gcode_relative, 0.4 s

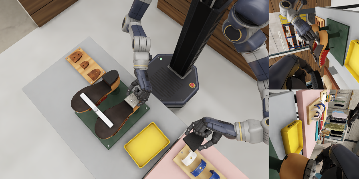R 511 80 176, 82 1 -57, -1 100 0, 35, tips 15 13 124, 15 81 125, 6 44 74, -10 40 66, -21 39 60. L 484 365 269, 83 -10 -54, 12 99 0, 33, tips 16 -13 124, 16 -78 125, 7 -45 62, -10 -43 56, -22 -42 51. Base. Camera 667 263 949, -23 -26 -94, -71 70 -2

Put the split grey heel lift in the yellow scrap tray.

T1 G91 G1 X-0.2 Y0.7 Z5.2 A0.0 B0.0 C0.0 S17.5
T1 M100 (thumb) -0.4 13.5 -1.2
T1 M100 (index) 0.5 -13.4 -1.4
T1 M100 (middle) 1.0 0.1 -4.4
T1 M100 (ring) 0.1 -0.1 -4.3
T1 M100 (little) 0.6 0.1 -4.4
T2 G91 G1 X0.0 Y0.0 Z0.0 A0.0 B0.0 C0.0 S17.8
